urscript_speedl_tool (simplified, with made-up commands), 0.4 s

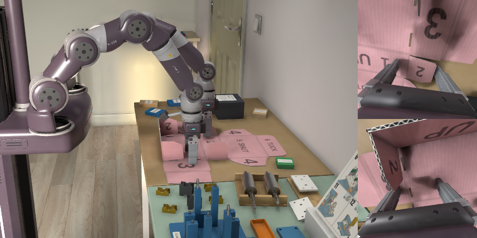R 44 631 1383, 0 100 0, -9 0 100, 93. L 104 627 1599, 0 100 -5, -8 5 100, 92. Base. Camera 646, 0 34 94, 100 -1 0

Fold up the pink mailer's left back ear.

right: speedl(in_tool([0.000, 0.000, 0.000, 0.00, 0.00, 0.00]), a=5)
right: rq_move(1)
left: speedl(in_tool([0.000, -0.026, -0.016, 0.00, 0.00, 0.00]), a=5)
left: rq_move(6)
set_base([0.000, 0.000, 0.000])
